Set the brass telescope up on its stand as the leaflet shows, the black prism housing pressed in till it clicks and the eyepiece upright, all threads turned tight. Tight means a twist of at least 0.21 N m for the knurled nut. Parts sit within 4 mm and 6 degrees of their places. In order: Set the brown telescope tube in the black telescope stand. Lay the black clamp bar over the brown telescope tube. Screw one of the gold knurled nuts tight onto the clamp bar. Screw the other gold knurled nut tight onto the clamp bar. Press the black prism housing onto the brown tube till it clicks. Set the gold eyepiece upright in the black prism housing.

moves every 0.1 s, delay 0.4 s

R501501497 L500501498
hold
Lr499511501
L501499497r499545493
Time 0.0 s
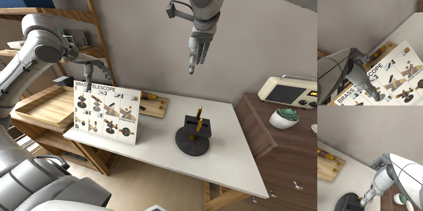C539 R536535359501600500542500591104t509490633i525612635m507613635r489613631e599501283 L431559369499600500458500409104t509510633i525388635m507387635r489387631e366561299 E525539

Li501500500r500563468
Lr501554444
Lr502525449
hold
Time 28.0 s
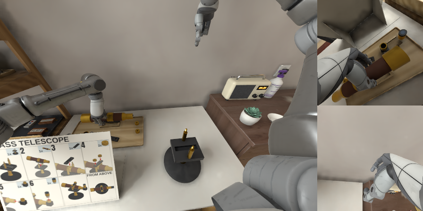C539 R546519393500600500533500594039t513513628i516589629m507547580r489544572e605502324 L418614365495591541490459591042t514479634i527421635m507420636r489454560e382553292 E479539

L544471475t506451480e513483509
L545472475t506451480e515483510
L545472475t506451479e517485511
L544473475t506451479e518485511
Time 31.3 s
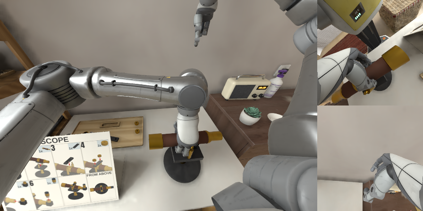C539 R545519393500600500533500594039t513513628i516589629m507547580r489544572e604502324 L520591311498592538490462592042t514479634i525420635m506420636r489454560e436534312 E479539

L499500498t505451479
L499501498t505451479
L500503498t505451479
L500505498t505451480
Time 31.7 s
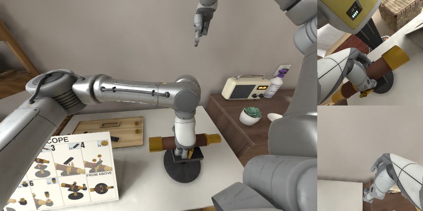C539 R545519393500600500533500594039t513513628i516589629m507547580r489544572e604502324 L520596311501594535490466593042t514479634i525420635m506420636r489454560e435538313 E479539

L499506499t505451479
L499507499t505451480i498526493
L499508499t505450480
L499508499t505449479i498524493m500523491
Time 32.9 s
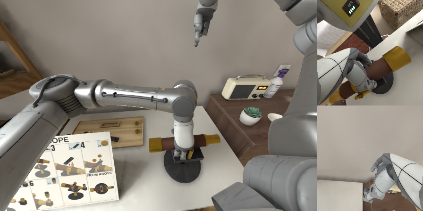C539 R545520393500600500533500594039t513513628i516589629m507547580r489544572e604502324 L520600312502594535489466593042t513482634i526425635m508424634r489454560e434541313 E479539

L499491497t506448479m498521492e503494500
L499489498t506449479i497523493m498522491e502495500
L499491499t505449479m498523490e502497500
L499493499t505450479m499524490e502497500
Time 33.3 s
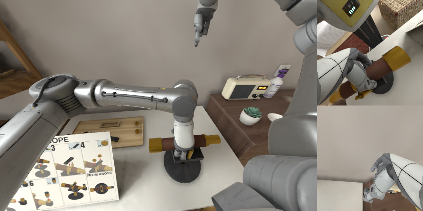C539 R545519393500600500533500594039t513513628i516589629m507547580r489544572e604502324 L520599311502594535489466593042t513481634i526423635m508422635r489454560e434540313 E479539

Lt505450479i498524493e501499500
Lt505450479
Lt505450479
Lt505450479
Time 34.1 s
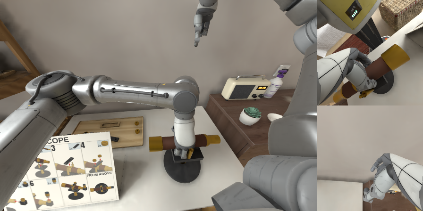C539 R545520393500600500533500594039t513513628i516589629m507547580r489544572e604502324 L520596311502594534490466593042t514480634i526422635m508421635r489454560e434538313 E479539

L499501497506500497500t506450479
Lt506450479
L499499498t506450479
L500501498t506450479
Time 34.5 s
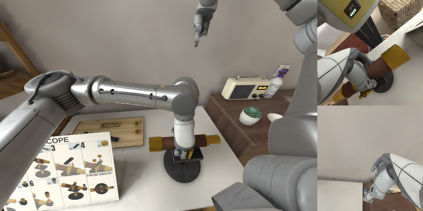C539 R545520393500600500533500594039t513513628i516589629m507547580r489544572e604502324 L520597311503592539489462592042t514480634i526422635m508421635r489454560e433538313 E479539

L500504498t506450479
L499506498t506450479
L499506499t506450479
L499507498t506450479
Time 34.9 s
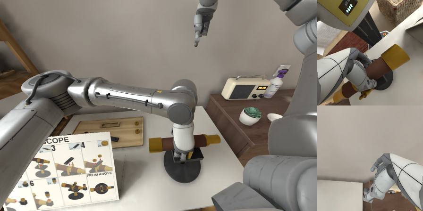C539 R545520393500600500533500594039t513513628i516589629m507547580r489544572e604502324 L520598311505590543489458590042t514480634i526422635m508421635r489454560e432538313 E479539

L499508498t506449479m498522491
Lt506449479i497521494m498521492
Lt506448479i498519494m499519493
Lt506448480
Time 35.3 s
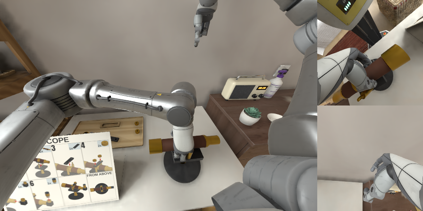C539 R545520393500600500533500594039t513513628i516589629m507547580r489544572e604502324 L520600311505590543488458590041t514480634i526423635m508422635r489454560e432539313 E479539

Lt506448480i498518495m500518494
Lt506448479
L499502495t506448479
L500500496t506448479
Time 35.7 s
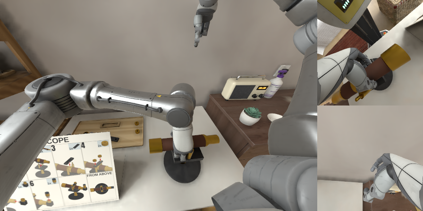C539 R545520393500600500533500594039t513513628i516589629m507547580r489544572e604502324 L520601311505590543488458590040t513482634i525426635m506424633r489454560e432540313 E479539

L500497496t506448479
L499494496t506447478i498519494m499519493
L499491497500501500500t506448479m499520493
L499490498t506451480i498523493m499523492
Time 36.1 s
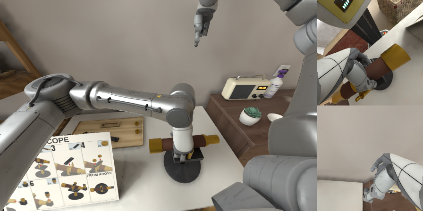C539 R545520393500600500533500594039t513513628i516589629m507547580r489544572e604502324 L520601311505590543488458590040t513481634i525425635m507424634r489454560e432540313 E479539

L499491498t505452480m499524491
L500494499t505452479i497525492m499525490
L500496499t505452479
Lt505452480
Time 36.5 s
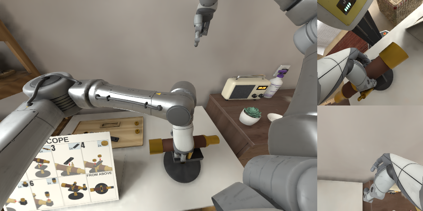C539 R545520393500600500533500594039t513513628i516589629m507547580r489544572e604502324 L520598311505590543489458590040t514478634i526422636m507420635r489454560e432539313 E479539

Lt505452480
Lt505452480
Lt505452479
L499498498501501498500t505452480
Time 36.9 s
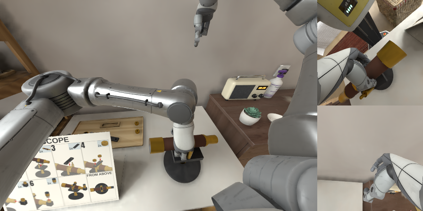C539 R545520393500600500533500594039t513513628i516589629m507547580r489544572e604502324 L520597311505590543489458590040t514478634i525422635m506420635r489454560e432538313 E479539

L498499498503502496500t505452480
L497500499504504494500t505452480
L497501499504505493500t505452480e485505498
L497501499504504493500t505452480
L498499499503503495500t505452480
L499498498502502497500t505452480
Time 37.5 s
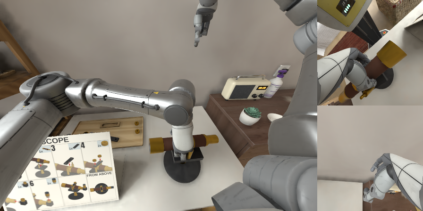C539 R545520393500600500533500594039t513513628i516589629m507547580r489544572e604502324 L520597311509589545489456589040t514478634i525422635m506420635r489454560e431539312 E479539

Lt504452480
L499501498t504452480
L499504498t504452480
L499507498t504452480
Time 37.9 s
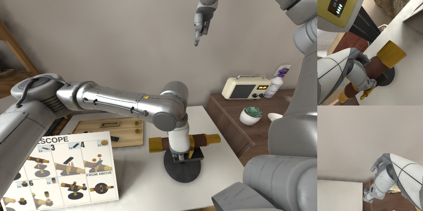C539 R545519393500600500533500594039t513513628i516589629m507547580r489544572e604501324 L520597312519585548491452587040t514478634i525422635m506420635r489454560e425540312 E479539

L499507499t504452480
L499506498t504452480i498523493m500524491
L499507498t504451480
L499507497t504450479i498520494m500521492
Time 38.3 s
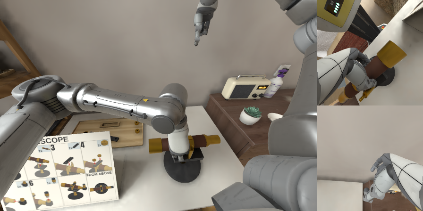C539 R545519393500600500533500594039t513513628i516589629m507547580r489544572e604501324 L519600312519585549491452587040t514478634i525423635m506421635r489454560e425542312 E479539

Lt506449479i498521493m499521492
Lt506449479
Lt506448479
L499505498t506448479
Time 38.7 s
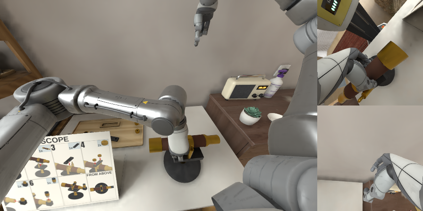C539 R545519393500600500533500594039t513513628i516589629m507547580r489544572e604502324 L519601312520585549490452587040t513481634i525426634m507424634r489454560e425543312 E479539

L499504498t506448479
L499502498t506448479
L499499498t506448479
L499495498t506448480
L499492498t506449479
L499490498t506451480i497523493m500523491
L499491498t506452480m499524490
L500493498t506452480i497524492
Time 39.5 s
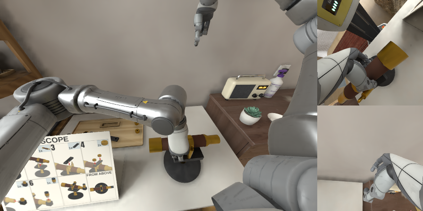C539 R545519393500600500533500594039t513513628i516589629m507547580r489544572e604502324 L519600312520585548490453588040t513481634i525425634m506423634r489454560e425542312 E479539

Lt506452481m499525489
Lt506452481
L499498498t506452481
Lt506452481
